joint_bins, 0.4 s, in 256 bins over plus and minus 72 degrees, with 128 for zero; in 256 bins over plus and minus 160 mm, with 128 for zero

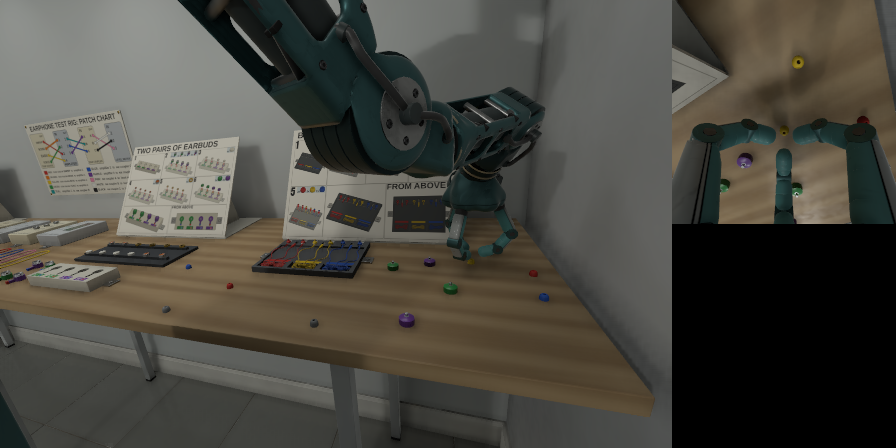R joints -23 35 59 36 -78 113, 532 262 16, 0 0 -100, -3 -100 0, 22, tips 0 -19 137, 17 10 137, -17 10 137. Torso joints 685. Base. Camera 195 -172 255, 20 93 -30, 97 -24 -10

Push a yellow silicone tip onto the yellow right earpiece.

128 129 121 129 133 124 39 128 128 128 128 128 128 128 128 128 128 128 128 128
